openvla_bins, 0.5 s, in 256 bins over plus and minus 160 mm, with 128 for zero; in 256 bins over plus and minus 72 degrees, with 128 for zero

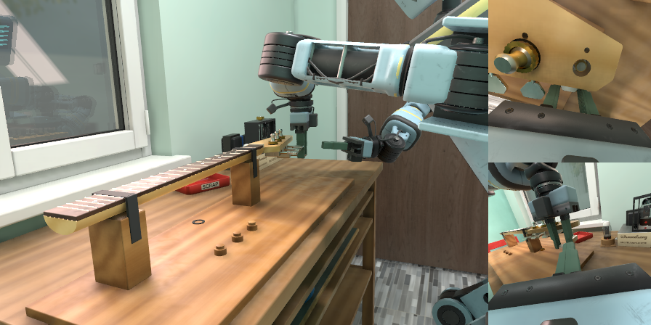R 246 -52 1162, -99 -4 -17, -16 -19 97, 0. L 170 -28 1130, 5 98 20, 30 -21 93, 31. Base. Camera 286, -5 -98 -19

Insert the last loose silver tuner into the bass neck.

128 128 128 128 128 128 0 128 124 127 128 127 128 0 128 128 128
